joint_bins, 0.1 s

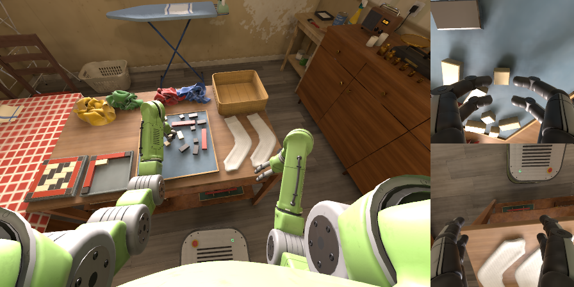R joints 18 -39 64 90 65 -154 -43, 359 -285 71, 0 0 -100, 0 100 0, 126, tips 18 -74 147, 18 74 147, -18 74 147, -18 -74 147. L joints 1 25 9 72 132 124 81, 609 227 24, 11 8 -99, -59 81 0, 31, tips 18 24 131, 18 -23 130, -18 -24 130, -18 24 130. Torso joints 688. Base. Camera 103 -5 742, 55 -4 -84, -8 -100 0

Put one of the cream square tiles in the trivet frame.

128 128 128 128 128 128 128 255 128 128 128 128 128 128 128 128 128 128 128 128 128 127 128 128 128 128 128 49 128 126 128 128 131 128 128 131 128 128 125 128 128 128 128 128
